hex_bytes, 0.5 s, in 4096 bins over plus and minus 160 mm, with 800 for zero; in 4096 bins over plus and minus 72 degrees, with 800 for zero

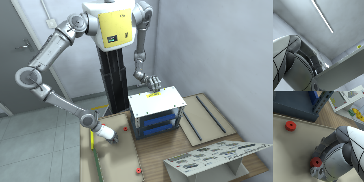R -178 850 416, 0 100 0, 94 0 -34, 19, tips 16 32 134, 26 67 135, 7 67 135, -11 45 61. L 101 601 596, 27 9 -96, -3 100 9, 25, tips 11 -2 133, 22 -42 120, 5 -43 116, -11 -42 113. Base. Camera 871, -2 71 71, 100 2 0

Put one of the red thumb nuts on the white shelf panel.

8318455D077A7F2770F6880080D7F27F67EF7FF8047F17FE8008197F7800800800800800800C418008008008008008008008008007FE80B800800800800
